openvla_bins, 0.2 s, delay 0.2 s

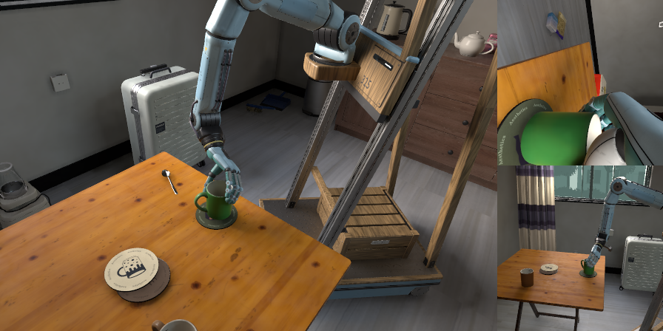R -86 88 953, -30 95 -3, 91 28 -30, 70, tips 14 3 125, 21 89 125, 4 88 125, -12 84 121, -28 85 109. Camera 1338, 6 -82 -58

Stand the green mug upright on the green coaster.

128 129 128 128 128 128 146 128 116 130 129 135 129 128 130 129 128 130 128 128 128 128
